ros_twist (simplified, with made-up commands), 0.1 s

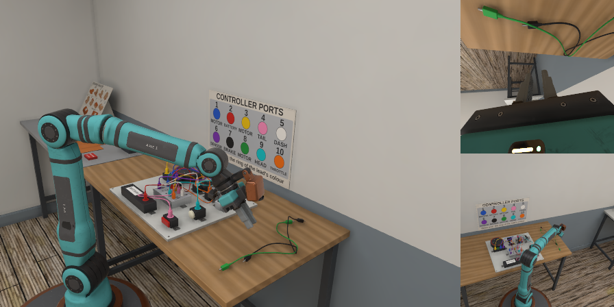R 330 -602 148, 18 -58 -80, 96 29 0, 19. Base. Camera -463 -1189 725, 72 61 -33, 66 -75 3

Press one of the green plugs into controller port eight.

twist: {linear: {x: 0.003, y: 0.003, z: -0.014}, angular: {x: -0.09, y: 0.00, z: -1.08}}
gripper: {position: 0.019}
cmd_vel: {linear: {x: 0.000, y: 0.000}, angular: {z: 0.00}}
